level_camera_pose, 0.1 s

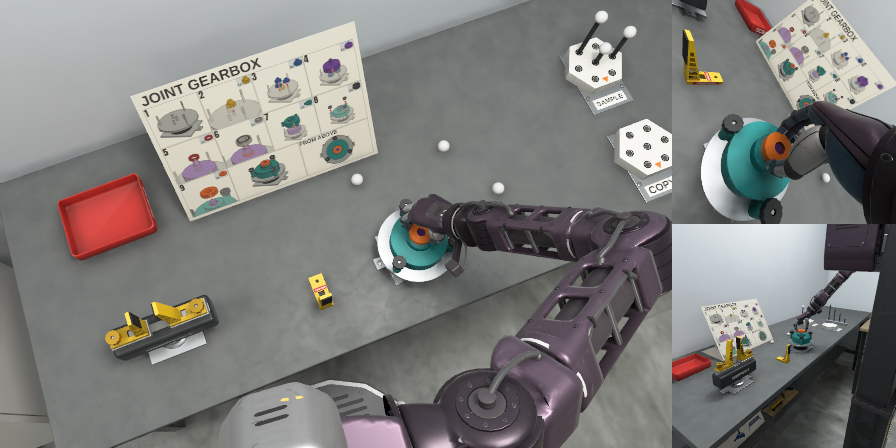R 152 1086 352, -1 100 -1, -79 0 62, 36, tips 13 14 104, 20 63 105, 5 64 105, -9 36 47, -18 35 43. Base. Camera 1207, 0 95 32, 100 0 0
R538772338499600499421500562036t500500500i500500500m500500500r500500500l500500500 B500500500

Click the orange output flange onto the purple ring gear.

R538772338499600499421500562022t504531490i499485497m499486496l501499501
